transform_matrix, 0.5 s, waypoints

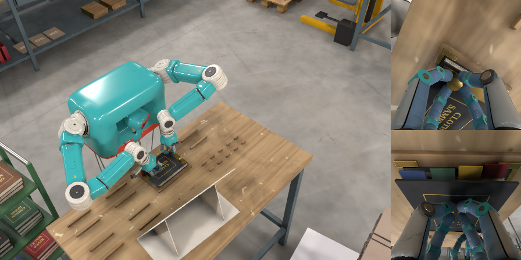R 311 -59 57, 1 41 -91, -72 64 28, 9, tips 0 -11 123, 12 0 123, 0 11 123, -12 0 123. L 272 69 55, -1 1 -100, 19 98 1, 16, tips 0 13 121, 15 0 122, 0 -16 123, -14 0 121. Base. Camera 1316 -731 1494, -52 48 -71, 71 70 -4
right matrix: -0.698 -0.716 0.013 0.311 -0.650 0.640 0.409 -0.059 -0.301 0.277 -0.912 0.057; gripper: 0.009; thumb: 0.000 -0.011 0.123; index: 0.012 0.000 0.123; middle: 0.000 0.011 0.123; ring: -0.012 0.000 0.123
left matrix: -0.982 0.187 -0.006 0.272 0.187 0.982 0.010 0.069 0.007 0.009 -1.000 0.055; gripper: 0.016; thumb: 0.000 0.013 0.121; index: 0.015 0.000 0.122; middle: 0.000 -0.016 0.123; ring: -0.014 0.000 0.121
base: 0.000 0.000 0.000

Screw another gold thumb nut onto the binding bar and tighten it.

right matrix: -0.700 -0.714 0.009 0.311 -0.649 0.642 0.407 -0.060 -0.297 0.279 -0.913 0.052; gripper: 0.016; thumb: 0.000 -0.017 0.126; index: 0.017 0.000 0.126; middle: 0.000 0.011 0.124; ring: -0.011 0.000 0.123
left matrix: -0.982 0.190 -0.005 0.273 0.190 0.982 0.008 0.069 0.007 0.007 -1.000 0.056; gripper: 0.025; thumb: 0.000 0.017 0.122; index: 0.020 0.000 0.122; middle: 0.000 -0.021 0.123; ring: -0.019 0.000 0.122
